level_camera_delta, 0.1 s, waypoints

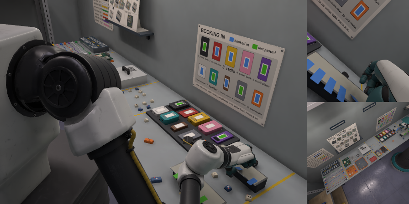R 291 576 604, 44 88 16, 74 -46 50, 24, tips 16 20 106, 17 73 107, 6 44 74, -10 40 66, -22 39 59. Base. Camera 634, 0 49 87, 100 -1 0

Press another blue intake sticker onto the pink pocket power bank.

R512436506500501501499t500500500i500500500m500500500r500500500l500500499 B500500500
